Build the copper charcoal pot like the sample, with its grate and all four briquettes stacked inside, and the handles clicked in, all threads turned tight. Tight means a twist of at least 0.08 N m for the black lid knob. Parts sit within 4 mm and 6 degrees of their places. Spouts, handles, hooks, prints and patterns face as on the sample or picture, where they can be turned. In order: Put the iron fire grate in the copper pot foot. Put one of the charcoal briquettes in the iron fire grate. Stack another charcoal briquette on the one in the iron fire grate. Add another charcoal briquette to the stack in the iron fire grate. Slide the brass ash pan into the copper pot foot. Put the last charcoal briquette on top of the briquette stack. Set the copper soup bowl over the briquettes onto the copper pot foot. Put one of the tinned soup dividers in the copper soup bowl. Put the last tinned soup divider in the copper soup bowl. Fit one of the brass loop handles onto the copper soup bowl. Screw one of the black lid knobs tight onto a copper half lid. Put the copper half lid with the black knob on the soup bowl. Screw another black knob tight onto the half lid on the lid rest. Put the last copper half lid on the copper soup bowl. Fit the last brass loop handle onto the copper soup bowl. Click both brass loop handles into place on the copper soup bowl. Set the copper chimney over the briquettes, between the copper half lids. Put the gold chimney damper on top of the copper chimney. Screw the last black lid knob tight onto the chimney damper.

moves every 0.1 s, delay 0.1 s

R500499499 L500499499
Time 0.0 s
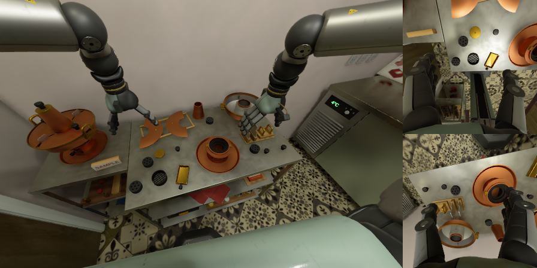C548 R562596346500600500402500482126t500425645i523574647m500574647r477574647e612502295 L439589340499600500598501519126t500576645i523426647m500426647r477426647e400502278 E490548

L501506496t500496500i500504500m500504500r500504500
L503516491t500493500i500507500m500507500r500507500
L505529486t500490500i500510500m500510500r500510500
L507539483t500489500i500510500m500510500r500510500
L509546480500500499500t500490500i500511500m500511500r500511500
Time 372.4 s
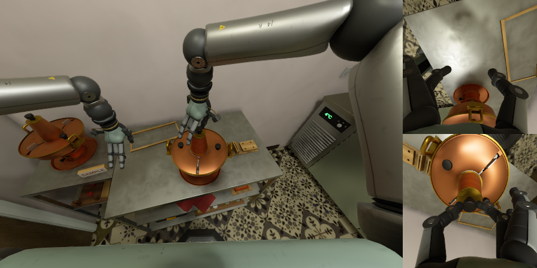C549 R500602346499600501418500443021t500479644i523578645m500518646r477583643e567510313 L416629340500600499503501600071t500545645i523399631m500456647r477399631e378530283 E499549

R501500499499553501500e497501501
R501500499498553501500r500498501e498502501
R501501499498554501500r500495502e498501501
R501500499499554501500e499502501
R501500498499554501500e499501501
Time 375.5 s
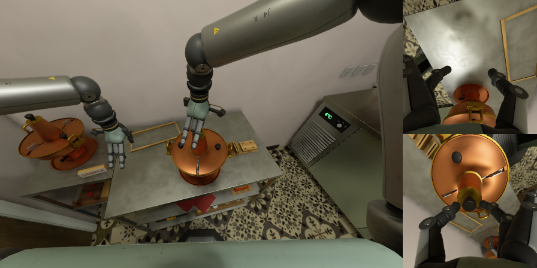C549 R500601346499600501473501404036t500472644i523601631m500526647r477599633e560496303 L416629340500600499503501600071t500545645i523399631m500456647r477399631e378530283 E499549

R502499499501446499500r500504496e498503502
R502500500502446499500e499503502
R501499500502445500500e497500500
R501499499501446500500r500501499e498501501
R501499498501445499500e499503503
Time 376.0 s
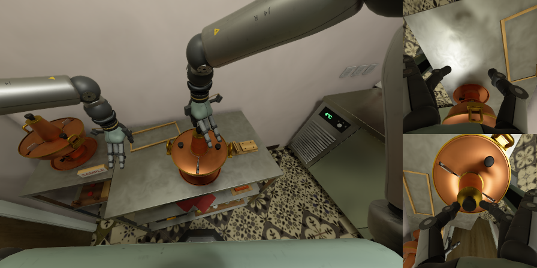C549 R501601346499600501568502427036t500472644i523600631m500526647r477602629e559494302 L416629340500600499503501600071t500545645i523399631m500456647r477399631e378530282 E499549

R501500499502445499500
R501499500502446500500e498501501
R501499499501447500500e501504503
R502499499501455500500e501504503
R502499499501466500500
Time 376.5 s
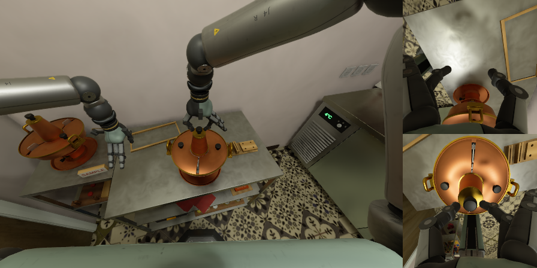C549 R500601346499600501598501519036t500472644i523600631m500526647r477603629e559495303 L416629340500600499503501600071t500545645i523399631m500456647r477399631e378530283 E499549

R501499498501480500500
hold
hold
hold
R502500500i500502498m500498500
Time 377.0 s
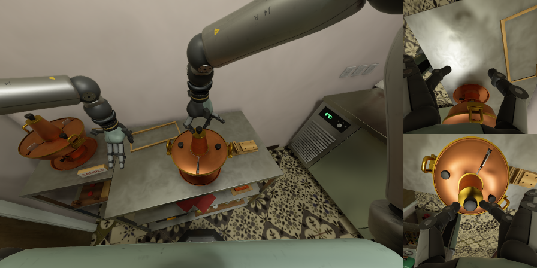C549 R500601346498600501587501550036t500472644i523600631m500526647r477603629e559494302 L416629340500600499503501600071t500545645i523399631m500456647r477399631e378530283 E499549

R503501500t500504500m500495500
Rt500508500m500492500
R501500499t500511500i500503497m500489500
R501501499t500511501m500490500
R501502499500502500500t500499500m500499499
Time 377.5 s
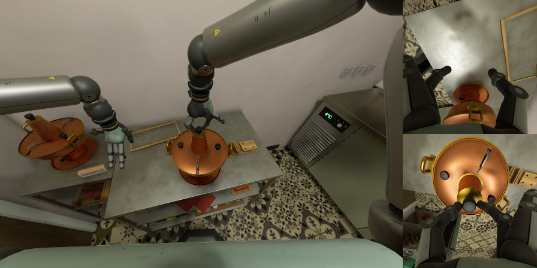C549 R501602347498600501587501550023t500478645i523599632m500519647r477603629e559494302 L416629340500600499503501600071t500545645i523399631m500456647r477399631e378530283 E499549

R501502499500514500500t500504498i500502498m500490496r500498502
R502503499499528500500t500509496i500499501m500482492r500495504
R502501499499542501500t500514494i500496503m500477490r500494505
R502501499499552501500i500494505m500478491r500494505
R501501499498556501500i500494505r500494505
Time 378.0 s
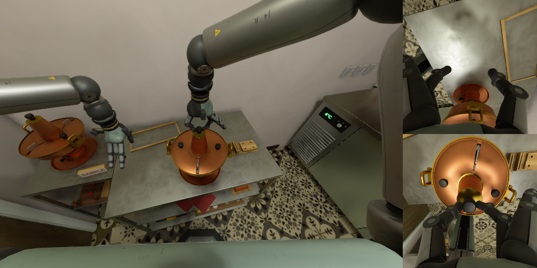C549 R501602347498600502600502504021t500479644i523596635m500518646r477598633e562498306 L416629340500600499503501600071t500545645i523399631m500456647r477399631e378530283 E499549

R501500499498556500500t500514495i500493505r500494505
R501500499499556500500i500496503r500493505
R502500499499557501500r500493504e505513509
R502500499499557501500r500493504
R502500499499557501500i500500499r500493504
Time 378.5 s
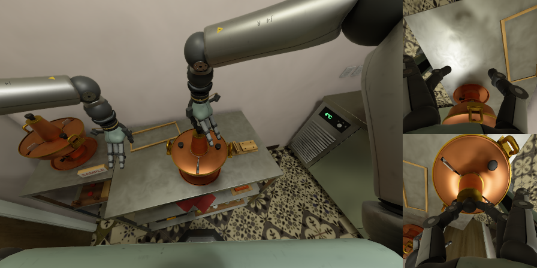C549 R501602347498600502554502416021t500479644i523589640m500518646r477588640e566505311 L416629340501600499503501600071t500545645i523399631m500456647r477399631e378530283 E499549

R502500499499556501500i500499500r500493504
R502500499498555501500e502513507
R501500499498555501500i500495503r500496502e499509505
R501500499498556501500i500493504r500497501e498503502
R502500499499556501500e498503502
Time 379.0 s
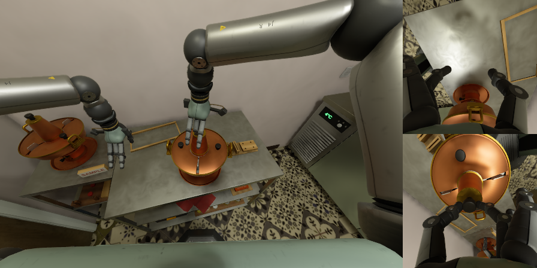C549 R500602346498600501455500411021t500479644i523586641m500518646r477581644e567510313 L416629340500600499503501600071t500545645i523399631m500456647r477399631e378530283 E499549

R502500499499556500500r500498501e497501501
R502500499498556501500e497502502
R501500499499556501500e498501501
R501500499499556501500e498503501
R501500499499556501500e498501500
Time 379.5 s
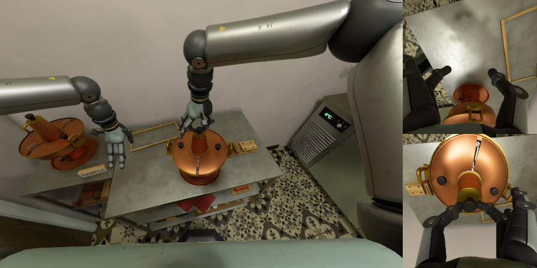C549 R500602346499600502400499494021t500479644i523581644m500518646r477578645e567511314 L416629340500600499503501600071t500545645i523399631m500456647r477399631e378530283 E499549

R502500499499556501500e499502501
R502500499499556501500e498501501
R502500500499556501500
R501500500499554501500e501508504
R502500499499546501500e499500500
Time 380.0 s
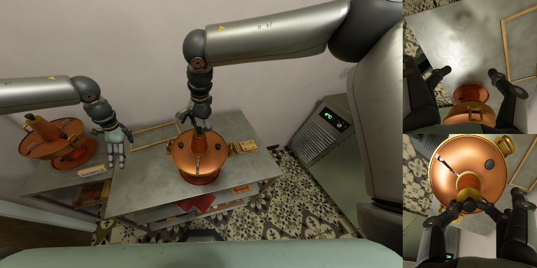C549 R501602347499600501437498577021t500479644i523581644m500518646r477578645e567512314 L416629340501600499503501600071t500545645i523399631m500456647r477399631e378530283 E499549

R502500499499535501500
R502500499500520501500
hold
R502500499500501500500
R501500499
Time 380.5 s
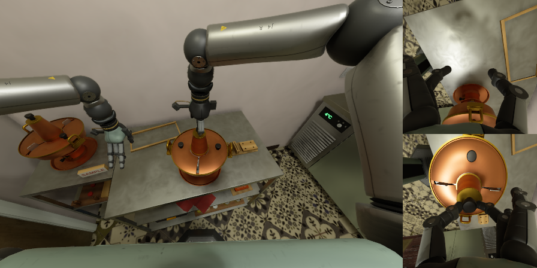C549 R501602347498600501485498599021t500479644i523581644m500518646r477578645e568513315 L416629340500600499503501600071t500545645i523399631m500456647r477399631e378530283 E499549

hold
hold
R502498499t500510497i500499500m500483494
R502497499500498500500t500503499m500494498
R501497499501486500500t500499500i500501500m500501500e497494497
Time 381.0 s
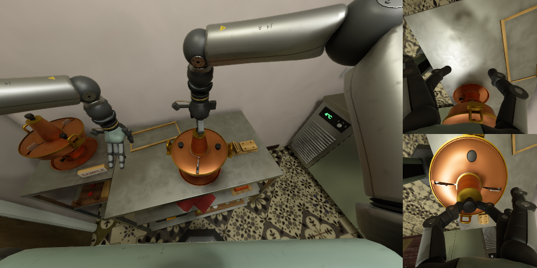C549 R501602347499600501485499599022t500479644i523580644m500518646r477578645e568512314 L416629340500600499503501600071t500545645i523399631m500456647r477399631e378530283 E499549

R501497499501473500500i500501500
R500498498501459500500m500501500
R500499498501450500500t500499500e493489494
R501499499502446499500t500497500m500503500
R501499499502445499500t500494500i500507496m500506500r500508496
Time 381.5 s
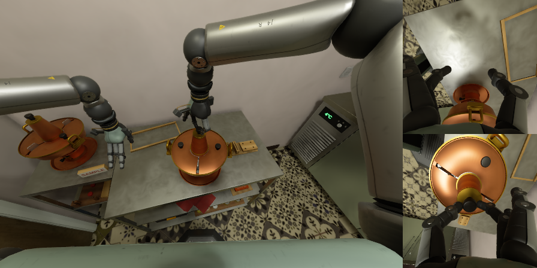C549 R500601347498600501434498575025t500477644i523582644m500520647r477578645e566508312 L416629340500600499503501600071t500545645i523399631m500456647r477399631e378530282 E499549

R501499498501445500500t500494500i500511493r500514492e492488493
R501499498501445500500t500497500i500512492r500519488
R501499498502445499500i500511492r500515489
R501500498502445499500i500511491r500511491e490489492
R501499499501445500500i500509493r500507495
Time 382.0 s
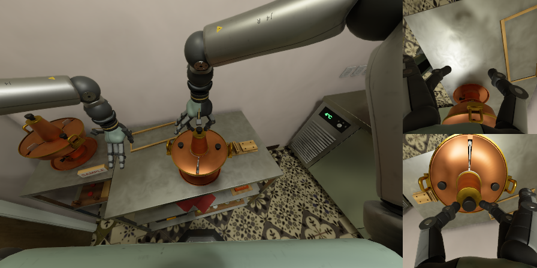C549 R500602346499600501402499483036t500472645i523593636m500526647r477595635e563501308 L416629340500600499503501600071t500545645i523399631m500456647r477399631e378530283 E499549

R501499499501445500500
R501500498501445499500r500502498e488489490
R502500498502446499500e492493494
R502499498502446500500e498500500
R502499499501446500500r500501499e499501501
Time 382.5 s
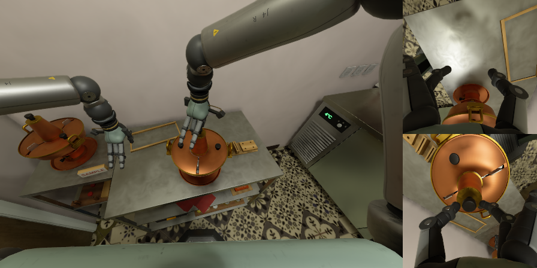C549 R501602346499600501465501406037t500472645i523602629m500526647r477601630e559495303 L416629340500600499503501600071t500545645i523399631m500456647r477399631e378530283 E499549

R502499499501445499500r500501500e498502501
R501499500502445499500
R501499499502445500500e498501501
R501499498501445500500e501504504
R502500499501445499500e499503502
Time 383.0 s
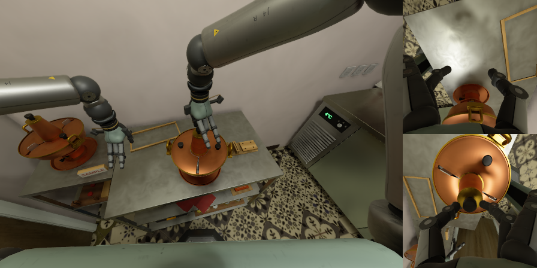C549 R501601346499600501562502421037t500472645i523602629m500526647r477603629e559495302 L416629340500600499503501600071t500545645i523399631m500456647r477399631e378530282 E499549

R502499500502445499500e497501501
R501499499502445500500e499502502
R501499499501447500500e498501501
R501499499501455500500e498503502
R501499499501465500500
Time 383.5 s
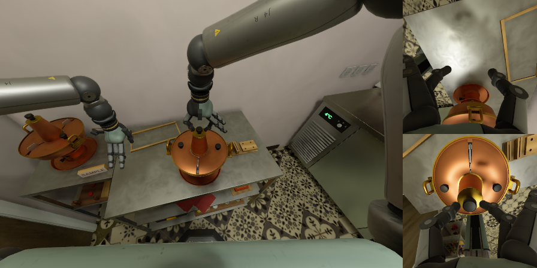C549 R501601347499600501598501520037t500472645i523602629m500526647r477603629e559495303 L416629340500600499503501600071t500545645i523399631m500456647r477399631e378530283 E499549

R501500499501480500500
hold
R501499498
hold
hold
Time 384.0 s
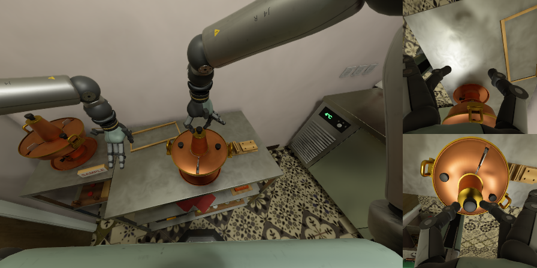C549 R501601347498600501590501543037t500472645i523602629m500526647r477603629e559494302 L416629340500600499503501600071t500545645i523399631m500456647r477399631e378530283 E499549

hold
R502500499t500503500m500496500
R503500499t500506500m500493500
Rt500509500m500490500
Rt500511500m500489500
R501501499t500501500m500497499
R501503499500502500500t500508497i500498502m500486494r500498502
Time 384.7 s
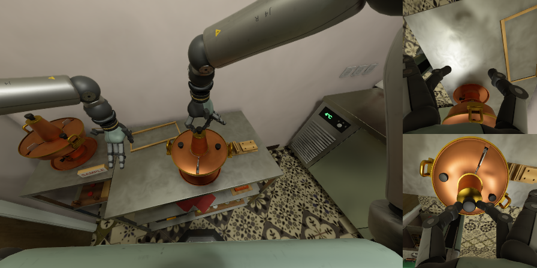C549 R501602347498600501590501543023t500478645i523602629m500519647r477603629e559494302 L416629340500600499503501600071t500545645i523399631m500456647r477399631e378530283 E499549

R502503499500513500500t500516492i500495505m500473486r500495504
R502502499499526500500t500521490i500494505m500468483r500492506
R502501499499539500500i500493505r500493505
R502501499499547501500t500522491i500494505m500468484r500494505
R502501499499551501500i500493505r500493504
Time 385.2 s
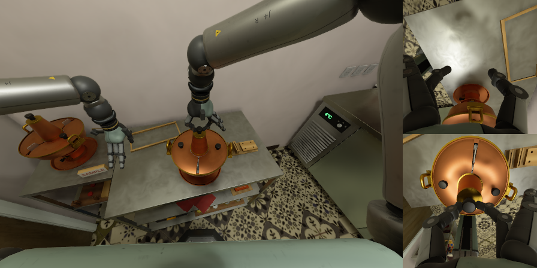C549 R501602347499600501600501509021t500479644i523596634m500517645r477595635e561497305 L416629340500600499503501600071t500545645i523399631m500456647r477399631e378530283 E499549

R502501499499553501500i500493504r500493504
R502501499499553501500i500494504r500493504
R502501499498553501500i500494504r500493504
R502501499498552501500i500493504r500493504
R502501499499553500500i500496502r500493504e502512508
